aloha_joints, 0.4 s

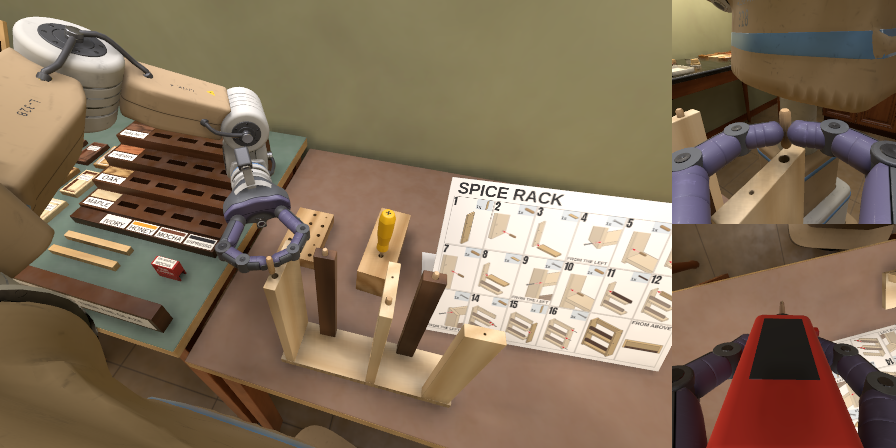R joints 127 39 -104 121 -84 28 80, 330 -261 294, 0 0 -100, 0 100 0, 34, tips 0 -27 145, 0 24 146. L joints 94 47 -124 88 -67 94 82, 238 222 292, -65 -76 2, -76 65 1, 2, tips 0 11 130, 0 -8 131. Torso joints 529. Base. Camera 88 41 617, 57 35 -74, 52 -86 0
[1.646, 0.816, -2.156, 1.528, -1.173, 1.647, 1.437, 0.02, 0.000, 0.011, 0.130, 0.000, -0.008, 0.131, 2.216, 0.686, -1.822, 2.119, -1.458, 0.490, 1.399, 0.27, 0.000, -0.027, 0.145, 0.000, 0.024, 0.146, 0.529, 0.000, 0.000, 0.000]

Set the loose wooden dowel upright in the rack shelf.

[1.627, 0.803, -2.154, 1.511, -1.164, 1.645, 1.435, 0.00, 0.000, 0.008, 0.128, 0.000, -0.004, 0.127, 2.218, 0.685, -1.821, 2.118, -1.459, 0.493, 1.398, 0.15, 0.000, 0.012, 0.126, 0.000, -0.028, 0.109, 0.529, 0.000, 0.000, 0.000]
